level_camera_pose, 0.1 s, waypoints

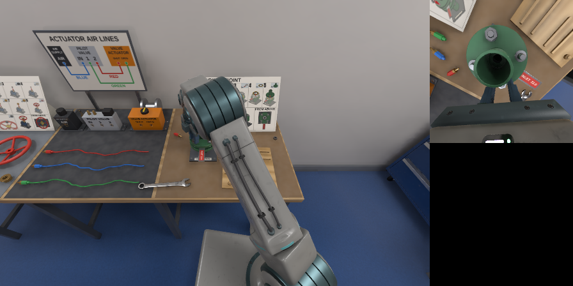R -96 607 561, -1 100 0, 63 0 -77, 26. Base. Camera 740, 0 75 66, 100 0 0
R476652390499600500563500423026 B500500500

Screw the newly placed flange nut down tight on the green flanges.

R476652390500600500583500444026
